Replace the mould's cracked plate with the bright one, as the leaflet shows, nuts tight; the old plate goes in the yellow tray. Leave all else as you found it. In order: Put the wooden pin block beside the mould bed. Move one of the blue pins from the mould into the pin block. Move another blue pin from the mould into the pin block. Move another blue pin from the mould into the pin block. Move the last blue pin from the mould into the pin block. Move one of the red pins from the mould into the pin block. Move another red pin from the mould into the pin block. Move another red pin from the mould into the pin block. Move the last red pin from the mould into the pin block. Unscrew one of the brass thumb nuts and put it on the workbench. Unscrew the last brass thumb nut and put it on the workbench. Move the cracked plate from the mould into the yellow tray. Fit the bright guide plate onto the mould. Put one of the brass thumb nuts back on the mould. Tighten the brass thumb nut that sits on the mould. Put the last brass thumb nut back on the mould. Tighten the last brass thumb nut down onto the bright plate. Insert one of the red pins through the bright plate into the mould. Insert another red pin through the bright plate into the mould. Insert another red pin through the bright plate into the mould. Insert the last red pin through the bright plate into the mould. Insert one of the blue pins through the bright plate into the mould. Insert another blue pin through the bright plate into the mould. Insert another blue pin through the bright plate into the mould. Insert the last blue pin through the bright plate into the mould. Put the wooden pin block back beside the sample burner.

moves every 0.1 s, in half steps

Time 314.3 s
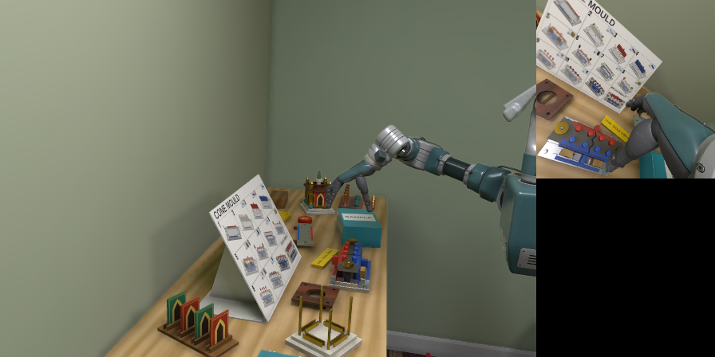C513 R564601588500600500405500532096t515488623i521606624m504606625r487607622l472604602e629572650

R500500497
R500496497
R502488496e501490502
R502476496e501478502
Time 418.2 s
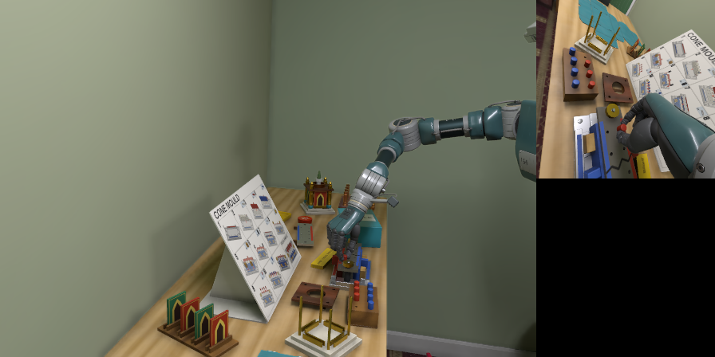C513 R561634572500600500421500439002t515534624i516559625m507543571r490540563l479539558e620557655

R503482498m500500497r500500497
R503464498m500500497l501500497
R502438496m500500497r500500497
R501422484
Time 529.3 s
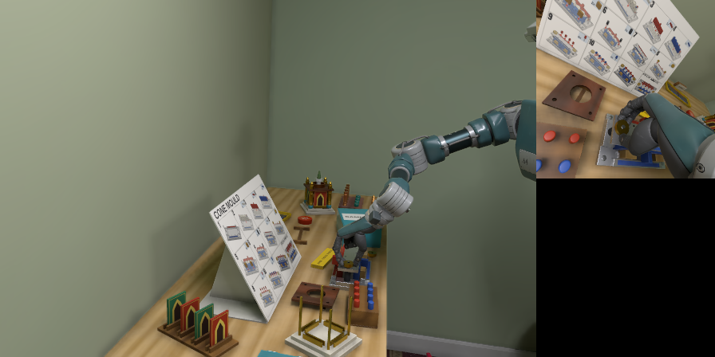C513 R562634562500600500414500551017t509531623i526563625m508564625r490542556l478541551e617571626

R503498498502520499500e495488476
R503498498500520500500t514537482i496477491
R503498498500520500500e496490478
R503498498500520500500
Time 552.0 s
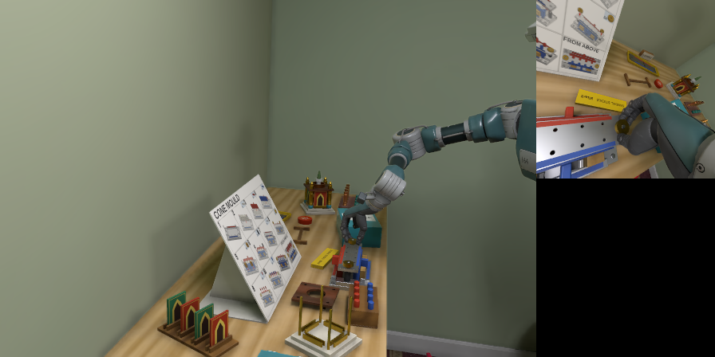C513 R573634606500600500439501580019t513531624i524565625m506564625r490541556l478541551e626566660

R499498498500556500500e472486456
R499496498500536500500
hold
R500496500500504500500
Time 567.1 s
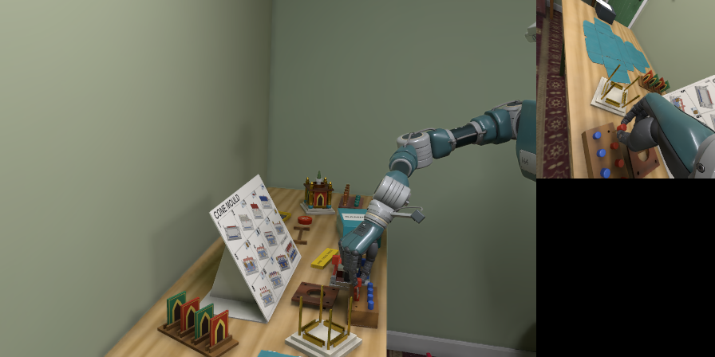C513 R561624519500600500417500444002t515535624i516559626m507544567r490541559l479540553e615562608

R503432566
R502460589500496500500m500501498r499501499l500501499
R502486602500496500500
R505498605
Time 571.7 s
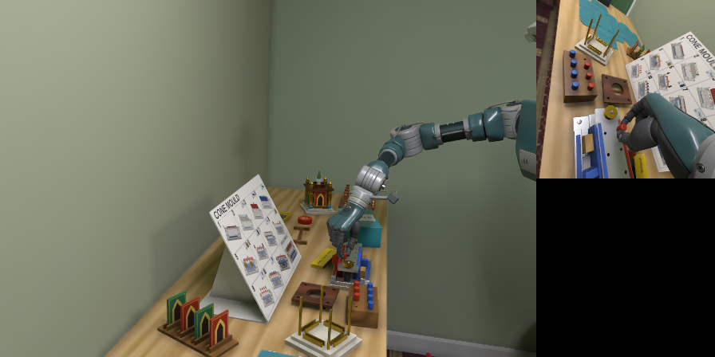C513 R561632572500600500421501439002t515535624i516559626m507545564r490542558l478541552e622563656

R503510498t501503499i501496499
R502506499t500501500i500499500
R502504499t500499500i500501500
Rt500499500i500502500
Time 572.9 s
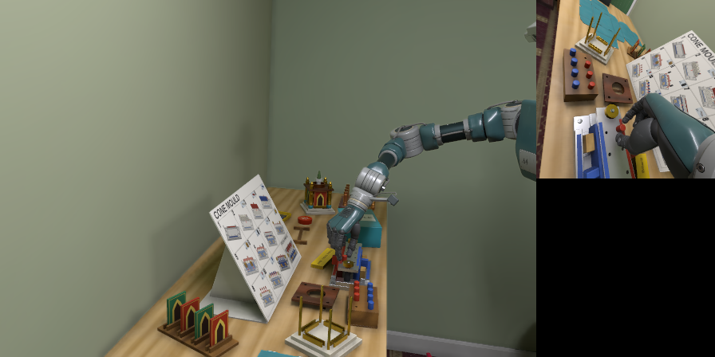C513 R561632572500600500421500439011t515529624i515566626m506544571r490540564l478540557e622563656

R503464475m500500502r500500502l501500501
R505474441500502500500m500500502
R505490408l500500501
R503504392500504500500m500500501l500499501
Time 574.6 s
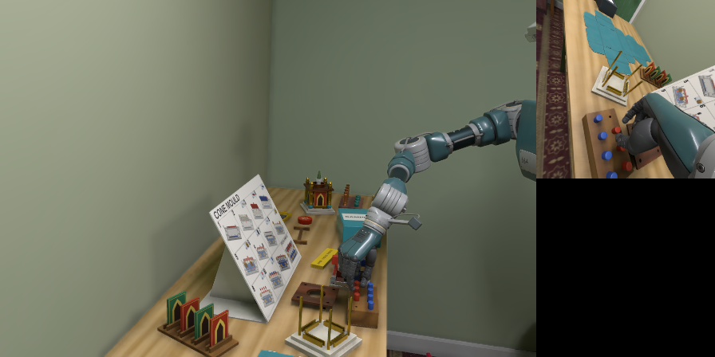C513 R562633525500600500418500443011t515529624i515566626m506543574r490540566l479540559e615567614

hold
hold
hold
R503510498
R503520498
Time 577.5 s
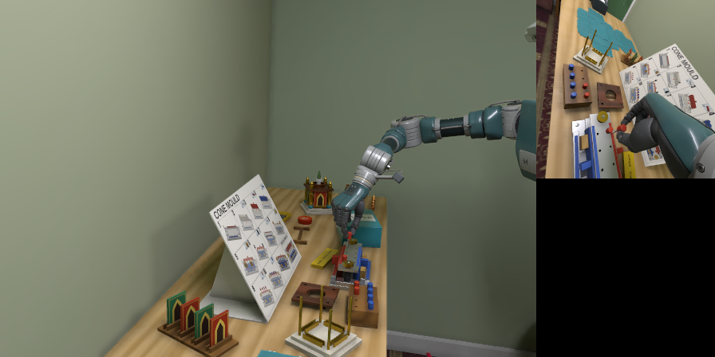C513 R563617575499600500421499439003t515533624i516558625m507545565r490542558l478541553e623556660

R504514558
R503518528500498500500
R502520506
R502516499
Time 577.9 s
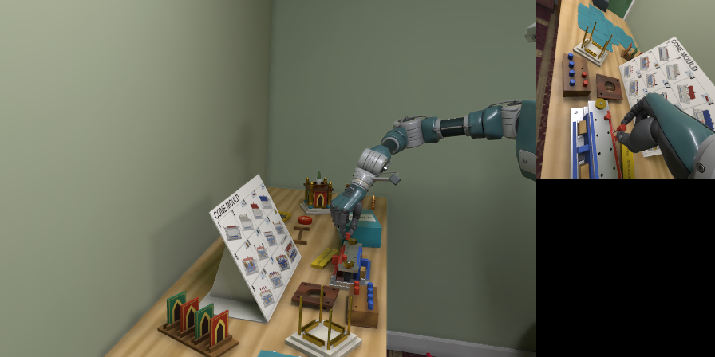C513 R563621581500600500421500438003t515533624i516558625m507545565r490542558l478541553e626557666

R502510496
hold
hold
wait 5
R506506495
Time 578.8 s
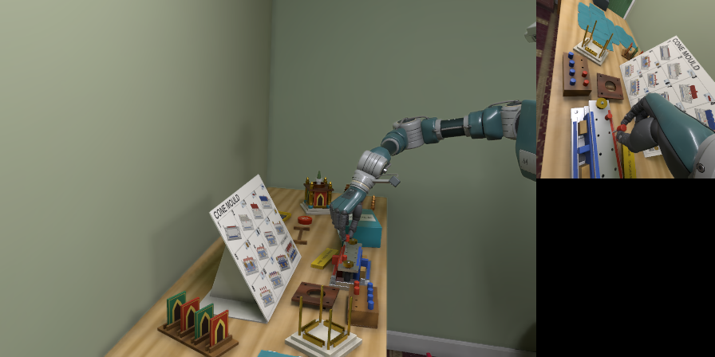C513 R563621581500600500421500438003t515533624i516558625m507545565r490542558l478541553e626558665

R510512493
R508514494
R503510498
hold
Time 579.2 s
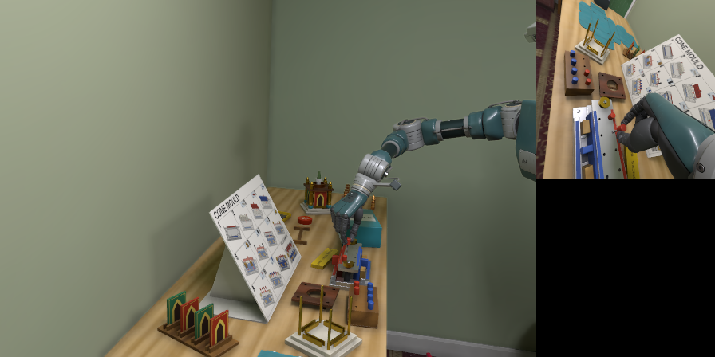C513 R564624580500600500421500438003t515533624i516558625m507545565r490542558l478541553e626559665

R502502499
hold
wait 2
R499502498
R497506500
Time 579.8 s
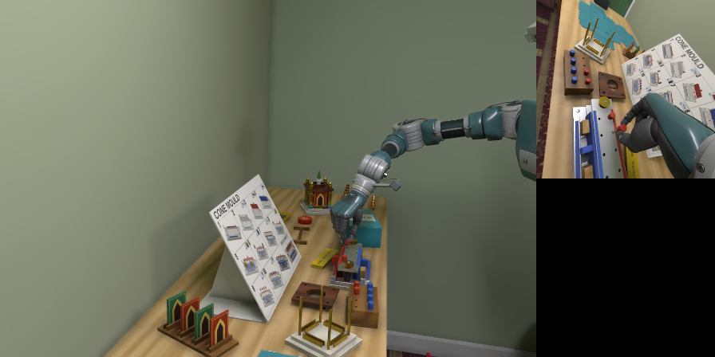C513 R563625580500600500421500438003t515533624i516558625m507545565r490542558l478541553e626559665

R499510498
R502512499
R502512499
R502510499
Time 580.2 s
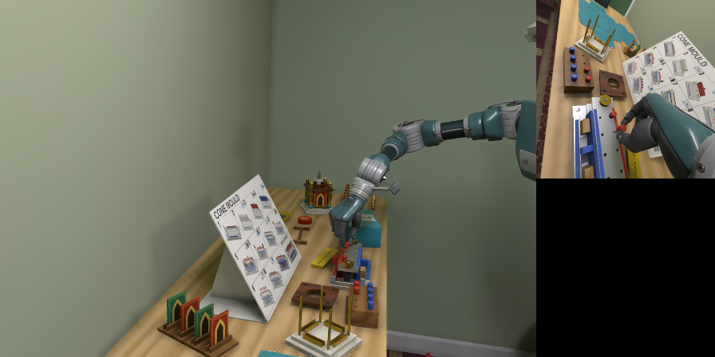C513 R563627580500600500421500438003t515533624i516558625m507545565r490542558l478541553e626561664

R503510498
R503510498
R503512498
R502510499
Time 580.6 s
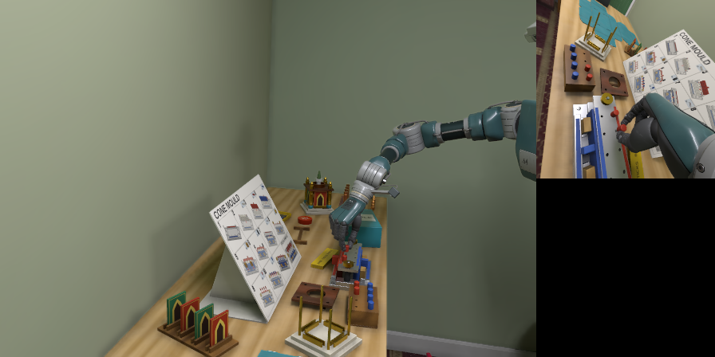C513 R563630580500600500421500438003t515533624i516558625m507545565r490542558l478541553e626562664

R502510499
R502510499
R502512499
R502510499t500504499i500497499
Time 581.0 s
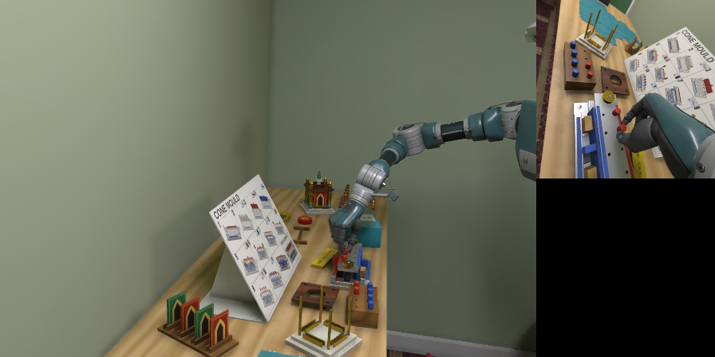C513 R563632581500600500421500438003t515533624i516558625m507545565r490542558l478541553e626563663

R502506496t500501500i500499500
R503504498t500499500i500501500
Rt500498500i500501500
Rt500498500i500502500
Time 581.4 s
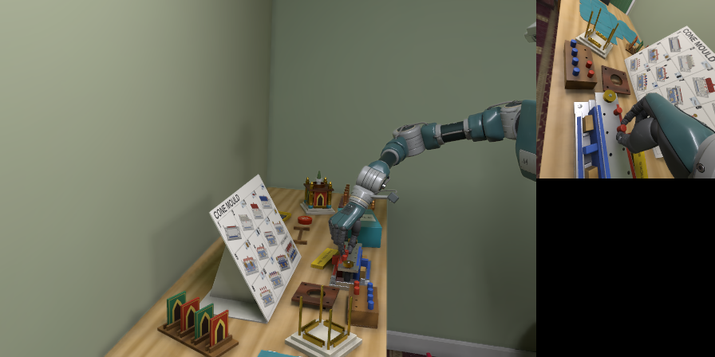C513 R563633581500600500421500438006t515531624i516560626m507545565r490542558l478541553e626564663

Rt500497500i499503500
Rt500497500i499505500m500500501r500500501l500500501
Rm500498504r500500503
Ri500503500m500499503r500500504l501497503
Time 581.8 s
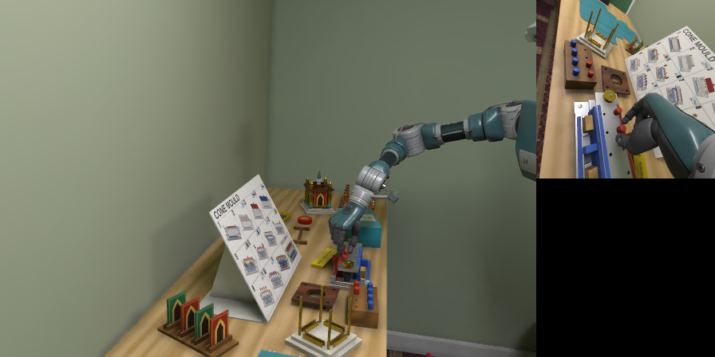C513 R563633581500600500421500438010t515528624i515564626m507544567r490541560l478541554e626564663

R500492497m500500502r500500504l501498504
R500478497m500500502r500500503
R502464486l500500502
R504462462500502500500m500500502r500500502l500500502
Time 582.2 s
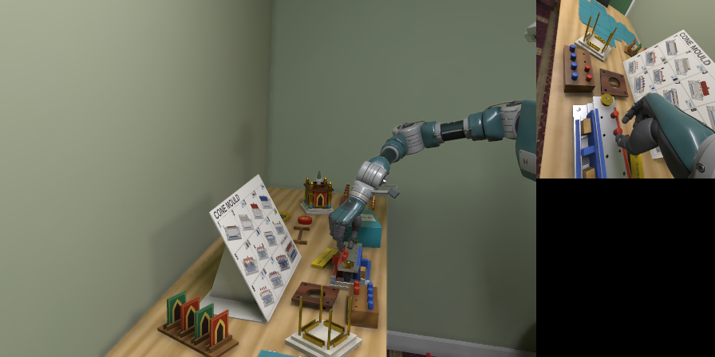C513 R563628579500600500421499438011t515528624i515565626m507543570r490541564l479539557e626562663

R504470429m500500502
R504484406502504499500m500500502l500500502
R502494398m500500502r500499501
R504498394500504500500m500500502
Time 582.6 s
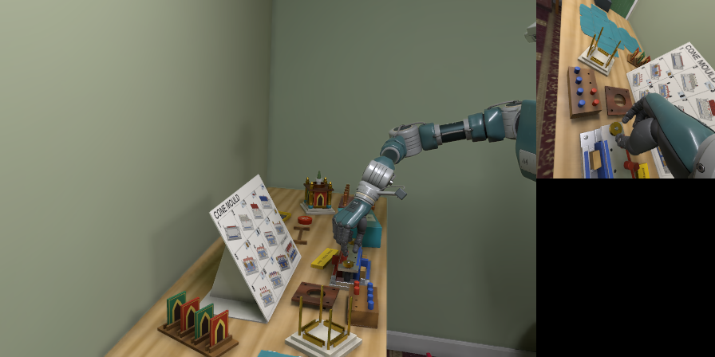C513 R563625560500600500420501440011t515528624i515565626m507543572r490541565l478539560e620562651

R503498395500504503500m499500502r500499501
R504498394501504502500m499500502
R505506401500504500500
R503520415500504500500
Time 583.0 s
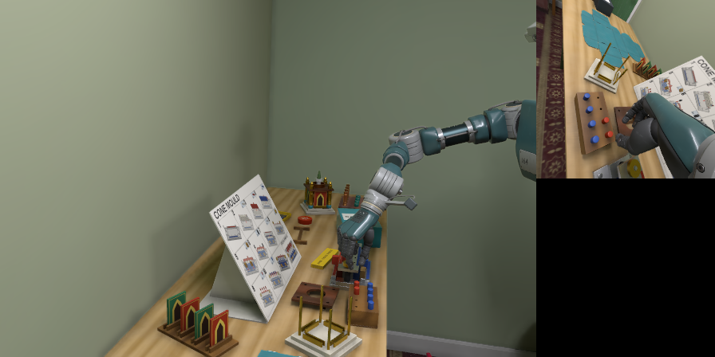C513 R563626539501600500418501443011t515528624i515565626m506543574r490540566l478539560e615564632

R502532440
R503534468
R503528490
R502514499
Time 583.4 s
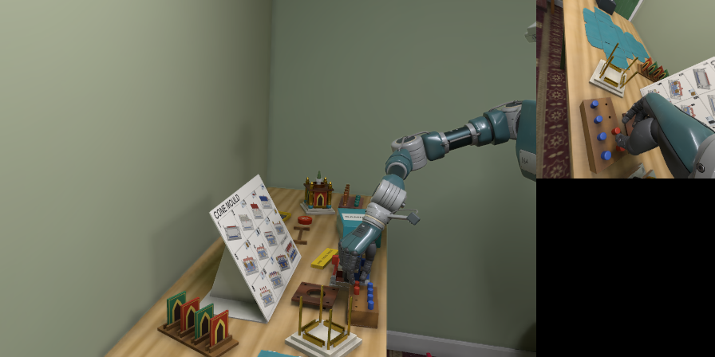C513 R563633533500600500418501443011t515528624i515565626m506543574r490540566l478539560e615568623

hold
hold
hold
R503510500
R504520502
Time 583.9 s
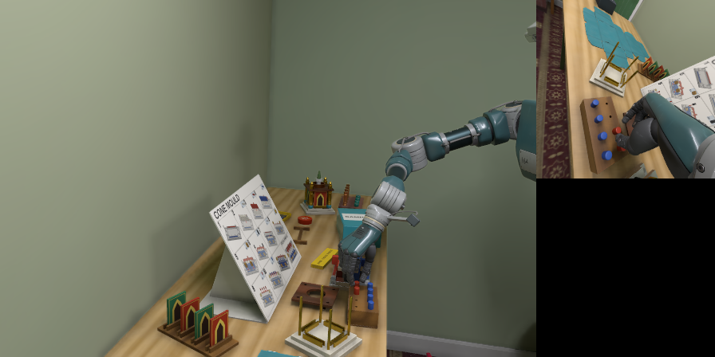C513 R563634533500600500418500443011t515528624i515565626m506543574r490540566l479539560e616568623

R504526502
R503526500t500503500i500496500
R502520499t500505500i500494500
R502512499t500505500i500494500
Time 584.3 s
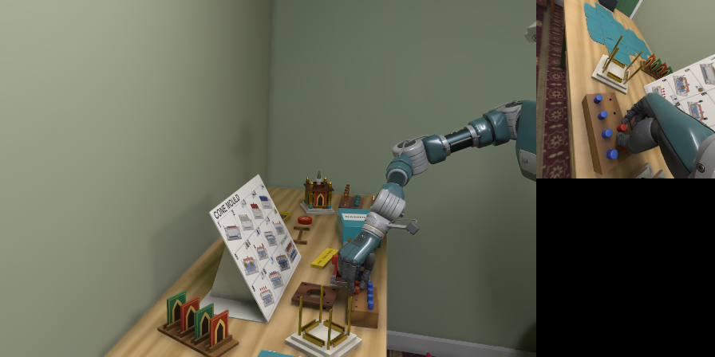C513 R563639533500600500418500443006t515532624i516561626m506543574r490540566l479539560e616571622

Ri500498500
Rt501505499i501494499m500500499r500500499l500500499
Rt501507498i501492497m500500497r500500497l501500497
hold
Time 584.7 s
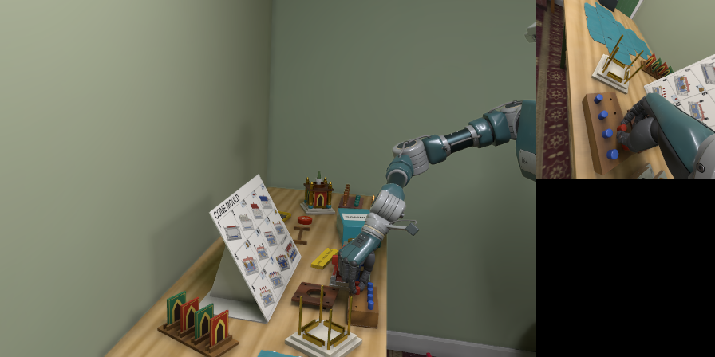C513 R563639533500600500418500443002t515534624i516558625m506543572r490540564l479539558e617571622

R502496499t500507498i501492498m500500497r500500497l501501497
R502484499m500500497r500500497l501500497
R502466499m500500497r500500497l500500498
R503440500t501508498m500500497r500500497l500500498
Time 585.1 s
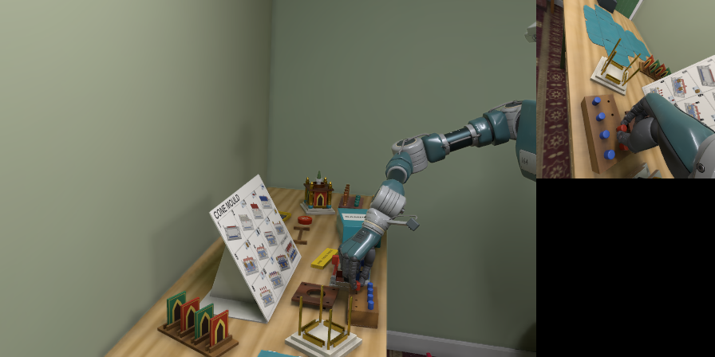C513 R563635534500600500418500443002t515534624i516558626m506544569r491540560l479539555e616569623

R504418505t501506498i501494498m500500497
R504410525t501505499i501496499r499501499l500501499
R503420550t501504499r499502500e497466558
R504448578500498500500m500500501l500501501
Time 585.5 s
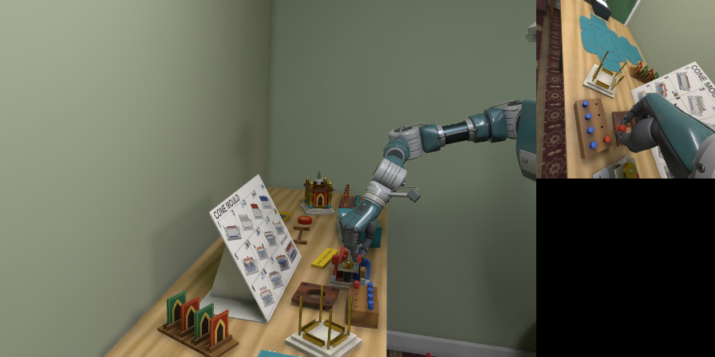C513 R564618541500600500418500443003t515533624i516558626m506544566r490541559l479540553e614561631

R505476595500496500500t501504499i500497499m500500502r500500501
R505494605t501503499r500500502l500500502
R505498605500496500500i500498499m500500502
R506500604i500497499m500500502r500500502l501499502
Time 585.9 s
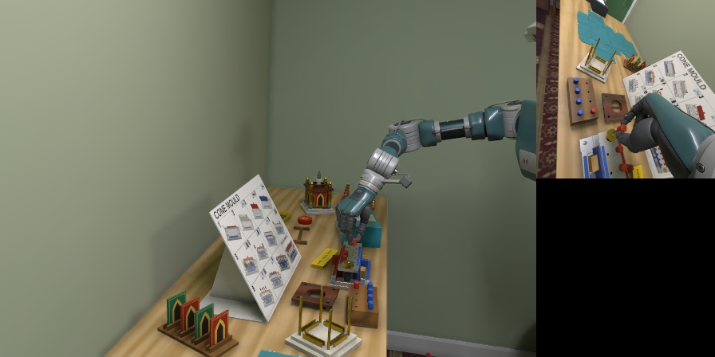C513 R564616563499600500419499441003t515533624i516559626m506544569r490541561l478540555e619559650

R506500604502496499500t500506499i501494498m500500501l501500501
R506500604500496497500t500507498i501492497m500500499r500500499l501500499
R504500598500496500500t500508498m500500497r500500497l500500498
R505508579t501508498i501493498l500500498
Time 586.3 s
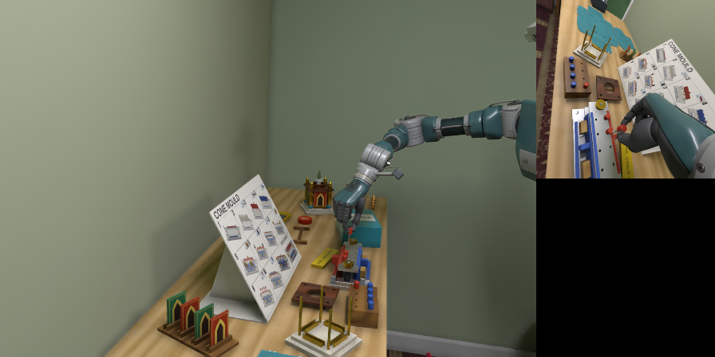C513 R565616584499600500421499439002t515534624i516558625m506544568r490541560l479540555e627556667

R504516555500498500500m500500497r500501497l500501498
R503520528
R500518507502500499500
R503516498
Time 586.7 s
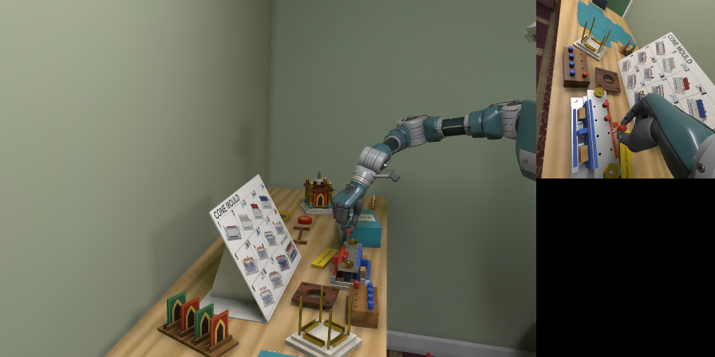C513 R565620589500600500421500438002t515534624i516558626m506544566r490542558l478541553e631557672

R502510496
hold
Rm500501499l500500499
hold
R503500498
hold
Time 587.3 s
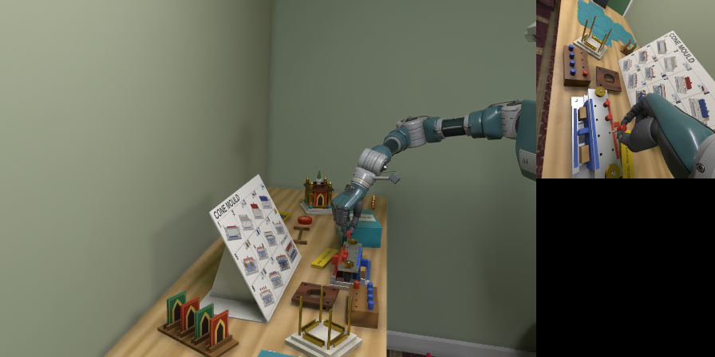C513 R565621589500600500421500439003t515534624i516558626m506545565r490542558l478541552e631558672

R505508496
R506514498
R503514498
R499508498
